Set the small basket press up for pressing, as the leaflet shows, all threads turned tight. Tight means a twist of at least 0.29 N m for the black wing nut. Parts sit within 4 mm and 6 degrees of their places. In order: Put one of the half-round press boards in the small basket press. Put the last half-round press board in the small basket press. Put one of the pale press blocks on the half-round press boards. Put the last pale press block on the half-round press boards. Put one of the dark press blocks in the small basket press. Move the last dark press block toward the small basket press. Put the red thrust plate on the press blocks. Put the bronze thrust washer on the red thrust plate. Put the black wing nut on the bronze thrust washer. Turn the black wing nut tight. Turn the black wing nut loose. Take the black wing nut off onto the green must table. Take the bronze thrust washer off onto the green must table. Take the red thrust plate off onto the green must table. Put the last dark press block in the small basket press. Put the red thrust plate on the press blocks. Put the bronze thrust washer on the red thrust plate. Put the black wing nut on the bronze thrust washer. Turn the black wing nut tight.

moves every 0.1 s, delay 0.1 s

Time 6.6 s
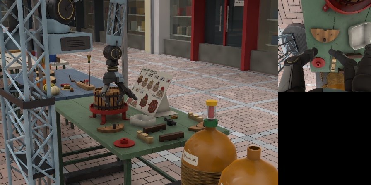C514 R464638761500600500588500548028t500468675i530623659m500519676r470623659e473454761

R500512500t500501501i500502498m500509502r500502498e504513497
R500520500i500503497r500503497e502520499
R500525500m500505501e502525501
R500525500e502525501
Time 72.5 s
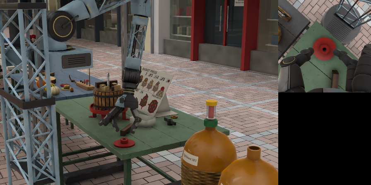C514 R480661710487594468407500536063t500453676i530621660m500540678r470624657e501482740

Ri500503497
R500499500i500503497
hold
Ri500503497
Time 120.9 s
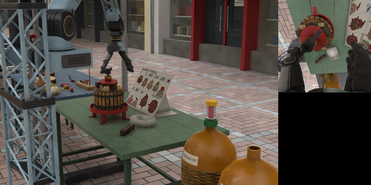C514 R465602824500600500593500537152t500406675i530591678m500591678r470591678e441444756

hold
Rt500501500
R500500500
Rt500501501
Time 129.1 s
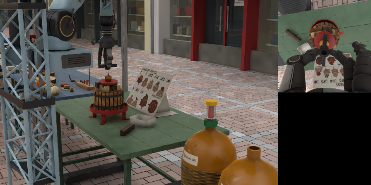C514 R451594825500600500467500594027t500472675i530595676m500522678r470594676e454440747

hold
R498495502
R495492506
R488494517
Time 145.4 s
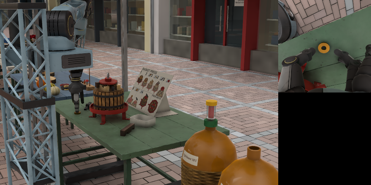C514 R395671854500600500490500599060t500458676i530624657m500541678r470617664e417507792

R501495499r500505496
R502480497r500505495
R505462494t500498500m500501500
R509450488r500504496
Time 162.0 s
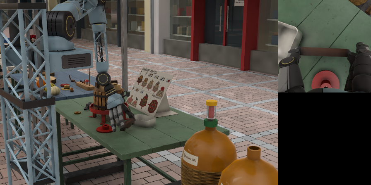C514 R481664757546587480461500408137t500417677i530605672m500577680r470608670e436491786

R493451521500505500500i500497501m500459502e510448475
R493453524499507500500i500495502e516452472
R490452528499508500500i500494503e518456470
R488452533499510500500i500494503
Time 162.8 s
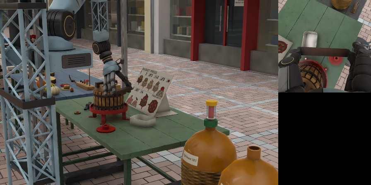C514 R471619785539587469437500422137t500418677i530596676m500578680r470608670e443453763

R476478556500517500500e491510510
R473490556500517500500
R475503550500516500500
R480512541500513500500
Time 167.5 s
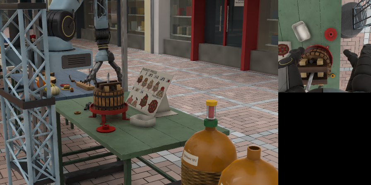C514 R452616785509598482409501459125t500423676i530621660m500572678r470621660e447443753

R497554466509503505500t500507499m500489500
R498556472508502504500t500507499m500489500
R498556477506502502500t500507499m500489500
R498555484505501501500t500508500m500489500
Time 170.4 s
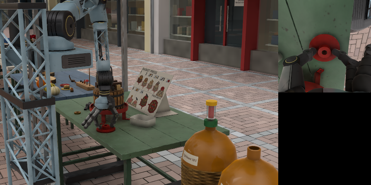C514 R451674767500600500407500464043t500463675i530622659m500530677r470623659e438492785

Rt500510498i500496503m500487497r500498502
Rt500519495m500472491r500495504
Rt500523493i500492506m500466486r500492506
Ri500492506r500492506
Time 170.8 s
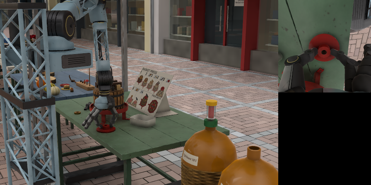C514 R450674767500600500407500464035t500468675i530619661m500526677r470618663e438492785

Rt500524492i500492505m500466485r500495504
Ri500492505r500498501
Ri500492505
hold
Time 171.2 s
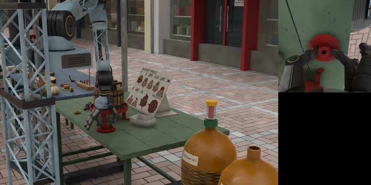C514 R451674767500600500407500464034t500468675i530609668m500526677r470608670e438492785

Ri500494504r500495503
R500493500i500494504r500494504
R500482501i500493504r500494503
R499467503i500493504
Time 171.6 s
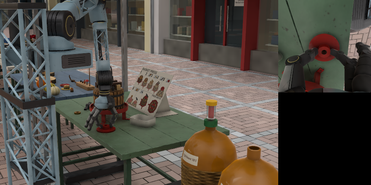C514 R451672767500600500407500464034t500469675i530602673m500526677r470604673e438489784

R497453506500499500500
R496446509500498500500i500496502r500496502
R495444512500497501500
R495443514500497501500r500495502
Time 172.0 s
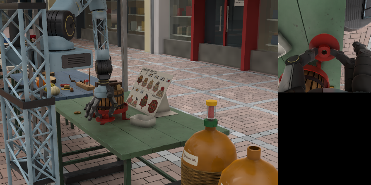C514 R449653770500600500407500462034t500469675i530596676m500526677r470600674e440466773

R496442517500497500500
R495442520
R495442524500498500500r500499501
R497442527500498501500
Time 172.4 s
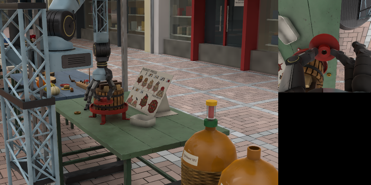C514 R447631776501600500409501459034t500469675i530595676m500526677r470596676e445449759

R498443530e520471456
R499446535500499501500e512477464
R499450540
R502457545500499501500
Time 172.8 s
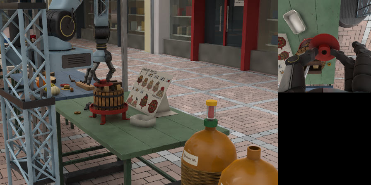C514 R446605791501600500410500457034t500469675i530595676m500526677r470595677e453433738

R505467551500498501500
R507480555
R508496553
R508507544
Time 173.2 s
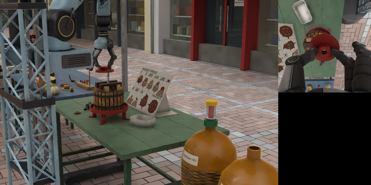C514 R448593813500600499411499455034t500469675i530595676m500526677r470595677e457438742

R507510530501499499500
R504507517
R501502506
hold
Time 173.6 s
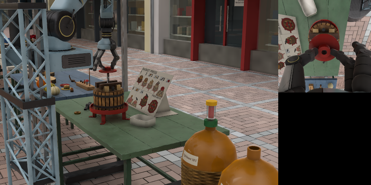C514 R451598825500600499411500454034t500469675i530595676m500526677r470595677e458444748

hold
R500498500
hold
R500501499
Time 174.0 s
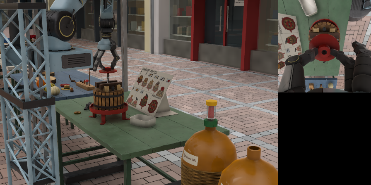C514 R451598825500600500411500454034t500469675i530595676m500526677r470595677e458444748

R500505499
R500508499
R500509500
R500512499
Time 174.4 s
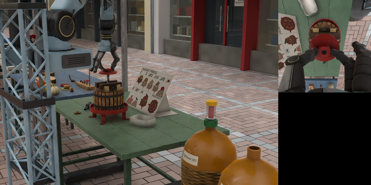C514 R451601825500600500411500454034t500469675i530595676m500526677r470595677e458446750

R500515500
R500517500
R500518500
R500517500
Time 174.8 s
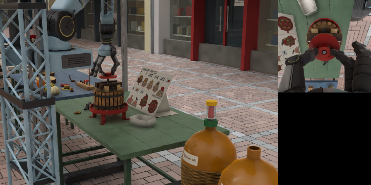C514 R451609825500600500411500454034t500469675i530595676m500526677r470595677e459451754

R500514499
R500508499
hold
hold
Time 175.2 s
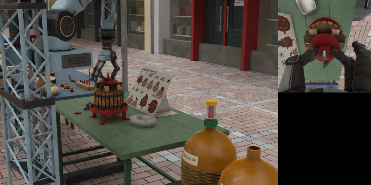C514 R451614825500600500411500454034t500469675i530595676m500526677r470595677e459453756

R500501500t500522493m500466485r500500499
Rt500510499i500504498m500480494r500504497
Rt500489507i500514493m500504505r500514492
Rt500459507i500520489m500537507r500520488
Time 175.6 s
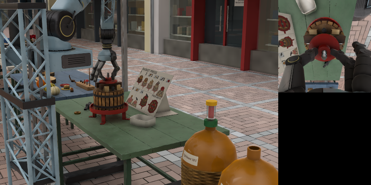C514 R451614825500600500411500454037t500467677i530600674m500527678r470600674e459453756

Rt500443500i500520487m500553504r500518489
Rt500452497i500513490m500553498r500514490
Rt500470493i500509492m500540494r500510492
Ri500507494m500518494r500508494
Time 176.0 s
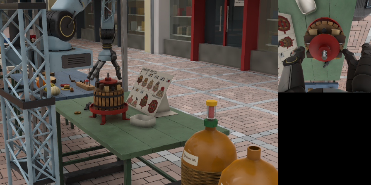C514 R451615825500600500411500454145t500414679i530620661m500583681r470620661e460454756

Rt500494498m500508497
R500498500t500496499
R495493503t500498499
R487486508500501500500t500501499m500499500
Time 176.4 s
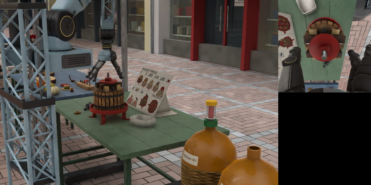C514 R450613825500600500411500454152t500407676i530625657m500591678r470625657e459453756

R474481515500502500500t500505499m500495500
R462481523500503500500t500507499m500492500
R452490528499504500500t500509500m500490500
R448503530499504500500t500510500m500490500e466511524
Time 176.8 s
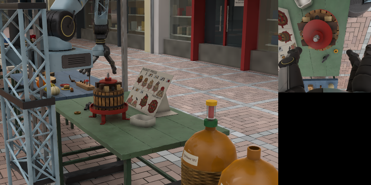C514 R435606834500600500409500458143t500415676i530625657m500582679r470625657e450452760

R450519529500504500500t500510500m500490500
R453530526501504500500t500508500m500490500
R458540522501504500500t500506499m500489499
R463546519501503500500t500506499m500489499
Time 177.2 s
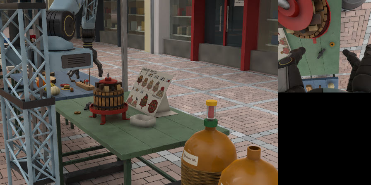C514 R414618846500600499407500464119t500426676i530625657m500568678r470625657e436463773

R468552516501503500500t500507500m500489500
R472555513501502500500t500508500m500490500
R477557510501502500500t500508500m500489500
R481559508501502500500t500509500m500489500
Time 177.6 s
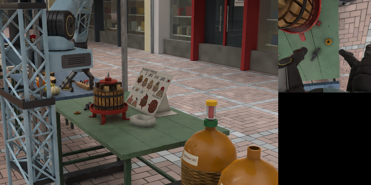C514 R401641852500600499405500468098t500434676i530625657m500555678r470625657e426483785

R484557506501502500500t500509500m500489496
R488552505t500509500m500489491
R493541503502501500500t500509500m500489487
R496528501t500509500m500495493
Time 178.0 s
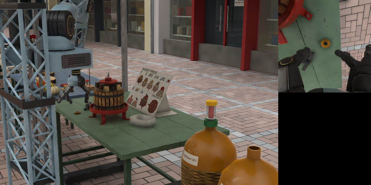C514 R395664855500600499404500470073t500443676i530625657m500540669r470625657e420502791

R499514499t500509498m500496492
R500504499t500510493m500497494
Rt500511488
R501499500500500500500t500511485
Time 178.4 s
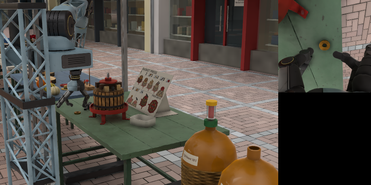C514 R395667855500600500404500471057t500454672i530625657m500535661r470625657e419505792

Rt500508493m500497498
Rt500506502i500495504m500489496r500497502
R500501500t500497502i500500499m500501500r500500499
R500508498t500499495i500501499r500501499
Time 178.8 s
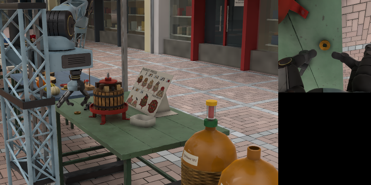C514 R395667855500600500404500471041t500464664i530622659m500529658r470623659e419505792

R500516496t500499495m500506502
R500523496
R500525497
R500523497t500500499
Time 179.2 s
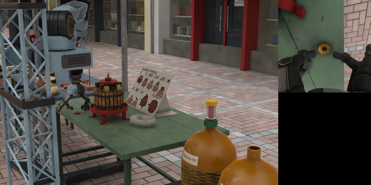C514 R395676853500600499404500471048t500463659i530625657m500534660r470625657e418513793

R500518499
R500510499
hold
Rt500503500m500497501
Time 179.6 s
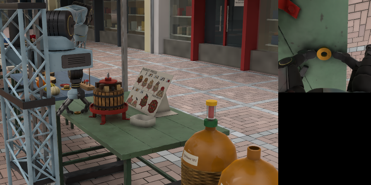C514 R395681853500600500404500471047t500463658i530625657m500534659r470625657e418516793

Rt500504500m500495501
hold
Rt500503500m500496501
Rt500501500m500496501
Rt500503500i500499501m500498500r500499501
Rt500505499i500494505m500495499r500494505
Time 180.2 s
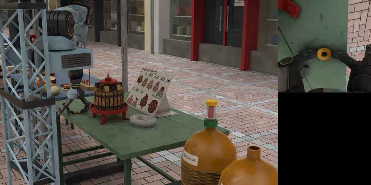C514 R395681853500600500404500471040t500466658i530625657m500530659r470625657e418516793

Rt500507498i500493506m500491497r500493506
Ri500492506r500492506
Rt500506498i500492506r500492506
Ri500492506r500492506
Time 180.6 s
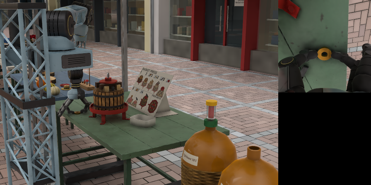C514 R395681853500600500404500471038t500468657i530616664m500529659r470615664e418516793

Ri500492505r500492505
Rt500506499i500492505r500492505
R500500500i500492505m500491498r500492505
R500496500i500492505r500492505
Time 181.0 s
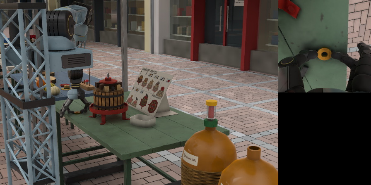C514 R395681853500600500404500471038t500468657i530606670m500529659r470606671e418516793

R500492500i500492504r500492505
R500489500t500507498i500493504m500490497r500494503
R500486499i500494503
R500482500
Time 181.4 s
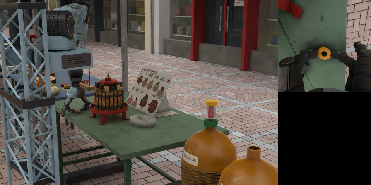C514 R395678853500600500404500471036t500469658i530598675m500528659r470598675e418514793

R502475500t500507497m500491497r500498501
R505467499
R510458499500501500500
R516450498
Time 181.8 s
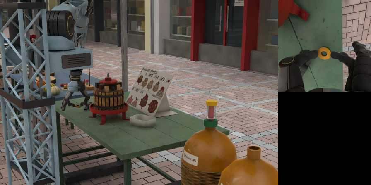C514 R397663853500600500404500471035t500469658i530595676m500528659r470596676e421500791

R521445497499501500500e517455486
R525444496499502500500e518455483
R527445495e520457481
R530447494499502500500
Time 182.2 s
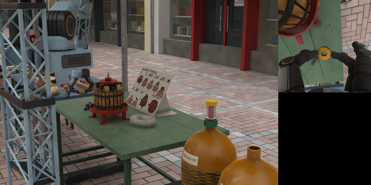C514 R407640851500600500404500473035t500469658i530595676m500528659r470596676e428480783

R533448493499502500500
R536451490499502500500
R537453487500503500500
R540456483499503500500
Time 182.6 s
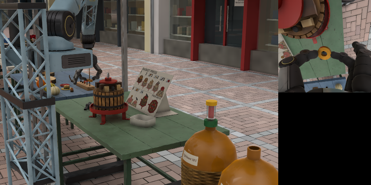C514 R422618847500600501403501476035t500469658i530595676m500528659r470596676e439463772

R542461479499504500500
R544468474499504501500
R543477469499505501500
R540488466500505500500
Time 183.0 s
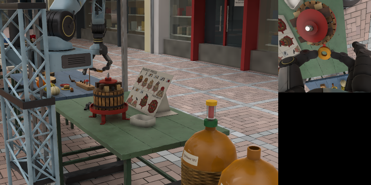C514 R441604836500600500402500482035t500469658i530595676m500528659r470596676e449450759

R531497469500505500500
R521502477
R512504486499502500500
R505502494
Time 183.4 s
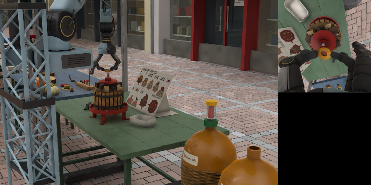C514 R451604825499600500401499487035t500469658i530595676m500528659r470596676e455446753

hold
hold
hold
R500505500
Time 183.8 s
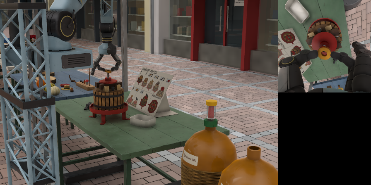C514 R451604825500600500401500488035t500469658i530595676m500528659r470596676e455446753

R500510499
R500513500
R499514500
R500516500
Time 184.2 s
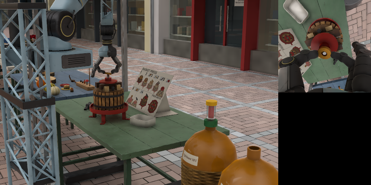C514 R451610825500600500401500488035t500469658i530595676m500528659r470596676e455449755

R500517500
R500512500
hold
hold
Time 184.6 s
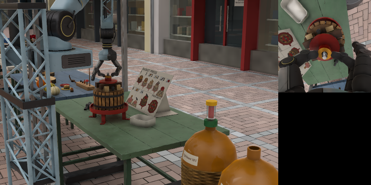C514 R451613825500600500401500488036t500470657i530595676m500529660r470596676e455452757

hold
Rt500504502i500501499m500492500r500501499
Rt500492512i500509495m500507512r500509495
Rt500465523i500517491m500533520r500517490
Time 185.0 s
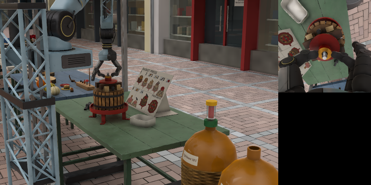C514 R451614825500600500401500488037t500470657i530596676m500530662r470596676e455452757

Rt500447519i500525484m500548516r500520488
R500500500t500449507m500545506r500519487
Ri500513490r500514489
Rm500514498
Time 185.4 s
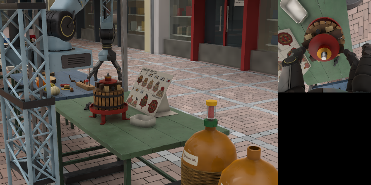C514 R451615825500600500401500488145t500414678i530622660m500582680r470621660e455453758

Rt500494497m500508498
Rt500496499
R500494500t500498499m500501499
R501484500
